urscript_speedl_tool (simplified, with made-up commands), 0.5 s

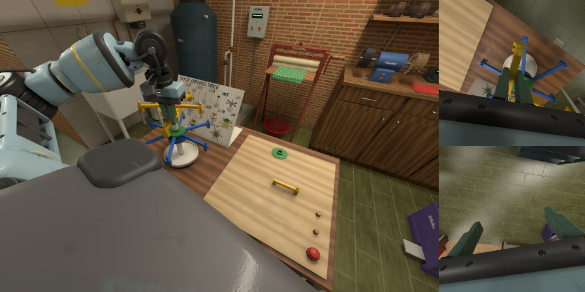R 518 228 -85, 0 100 1, 15 -1 99, 110. L -157 298 435, 2 100 -1, -97 2 22, 11. Base. Head 39 44. Camera 1425, 0 69 72, 100 0 0

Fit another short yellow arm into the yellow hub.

right: speedl(in_tool([0.000, 0.000, 0.000, 0.00, 0.00, 0.00]), a=5)
right: rq_move(0)
left: speedl(in_tool([-0.068, 0.153, -0.043, -0.01, 0.00, 0.57]), a=5)
left: rq_move(255)
set_base([0.000, 0.000, 0.000])
set_head([0.00, 0.00])
